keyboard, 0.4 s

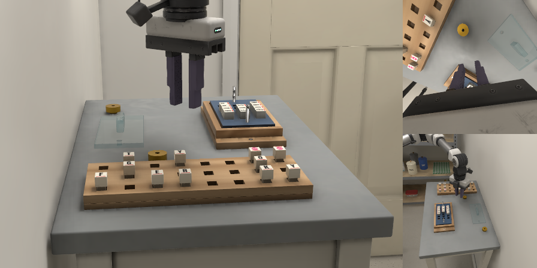R -24 227 908, 0 100 1, -83 0 55, 24. Base. Camera 1168, 0 30 95, 100 0 0

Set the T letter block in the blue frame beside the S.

> a41 f1 s77 e31
